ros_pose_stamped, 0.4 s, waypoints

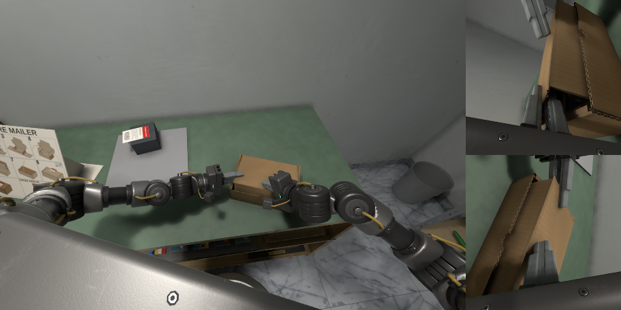R 468 -5 935, 50 55 -66, 44 49 75, 0. L 493 93 908, 53 -84 -13, -23 1 -97, 6. Base. Head 15 52. Camera 123 20 1514, 60 16 -79, 26 -97 0
right_pose: {position: {x: 0.4685, y: -0.0047, z: 0.9349}, orientation: {x: 0.328, y: 0.851, z: 0.381, w: 0.149}}
right_gripper: {position: 0.0000}
left_pose: {position: {x: 0.4931, y: 0.0931, z: 0.9078}, orientation: {x: -0.277, y: 0.699, z: -0.648, w: 0.120}}
left_gripper: {position: 0.0062}
base: {forward: 0.0000, left: 0.0000, turn_left: 0.000}
head: {pan: 0.263, tilt: 0.907}

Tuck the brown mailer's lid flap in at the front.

right_pose: {position: {x: 0.4686, y: -0.0047, z: 0.9349}, orientation: {x: 0.328, y: 0.851, z: 0.381, w: 0.149}}
right_gripper: {position: 0.0003}
left_pose: {position: {x: 0.4931, y: 0.0931, z: 0.9079}, orientation: {x: -0.276, y: 0.697, z: -0.651, w: 0.120}}
left_gripper: {position: 0.0162}
base: {forward: -0.0002, left: 0.0000, turn_left: 0.000}
